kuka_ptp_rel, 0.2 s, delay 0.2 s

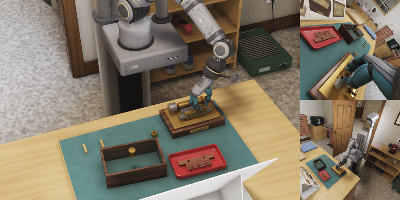R joints -23 40 -3 83 -28 69 121, 520 94 94, 0 14 -99, 4 -99 -14, 14, tips 12 26 104, 20 53 104, 5 53 104. Torso joints 557. Base. Camera 1693 -472 1221, -73 23 -65, 33 94 -3

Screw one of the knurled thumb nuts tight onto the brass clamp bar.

PTP_REL {A1 0.59, A2 2.36, A3 -0.87, A4 -4.07, A5 3.74, A6 3.88, A7 6.13}
GRIP(0.6)
SET_thumb({thumb_x -0.2, thumb_y -7.0, thumb_z 4.2})
SET_index({index_x 0.8, index_y 3.8, index_z 1.2})
SET_middle({middle_x -0.4, middle_y 3.8, middle_z 1.5})
